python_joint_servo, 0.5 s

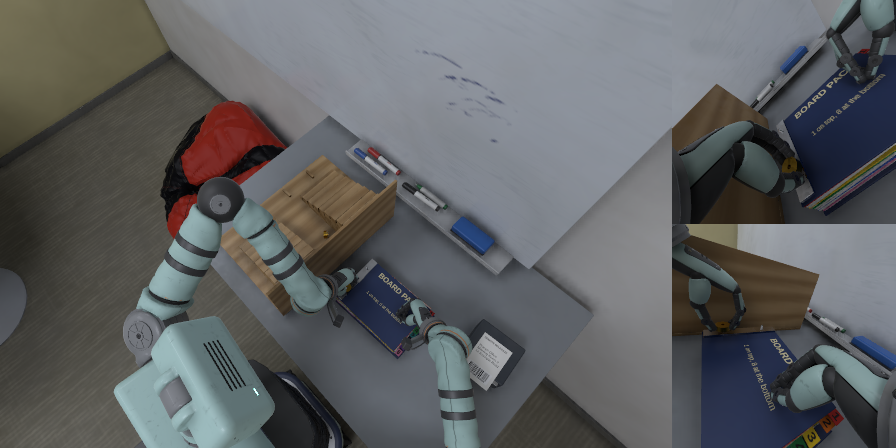R joints 63 51 -39 98 107 -70 35, 551 -75 816, -32 38 -87, 76 64 1, 0, tips 13 35 104, 18 43 106, 4 38 102. L joints 134 44 -121 125 -144 75 -73, 502 76 827, 4 1 -100, -99 -14 -5, 19, tips 15 -23 104, 20 -54 105, 6 -55 105. Torso joints 130. Base. Camera 307 -203 1872, 26 37 -89, 72 -69 -8
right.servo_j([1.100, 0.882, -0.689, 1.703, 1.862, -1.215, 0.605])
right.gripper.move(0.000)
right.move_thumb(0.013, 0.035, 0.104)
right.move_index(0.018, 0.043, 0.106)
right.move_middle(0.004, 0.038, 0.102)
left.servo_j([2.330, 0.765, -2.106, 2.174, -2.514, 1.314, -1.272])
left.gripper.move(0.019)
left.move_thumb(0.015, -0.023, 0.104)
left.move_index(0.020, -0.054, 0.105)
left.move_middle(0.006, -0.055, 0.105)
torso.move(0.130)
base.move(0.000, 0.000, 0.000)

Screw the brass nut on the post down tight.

right.servo_j([1.089, 0.880, -0.692, 1.698, 1.857, -1.213, 0.596])
right.move_thumb(0.013, 0.038, 0.103)
right.move_index(0.017, 0.040, 0.105)
right.move_middle(0.003, 0.041, 0.105)
left.servo_j([2.331, 0.771, -2.107, 2.174, -2.510, 1.307, -1.280])
left.gripper.move(0.025)
left.move_thumb(0.015, -0.020, 0.105)
left.move_index(0.020, -0.057, 0.105)
left.move_middle(0.006, -0.058, 0.105)
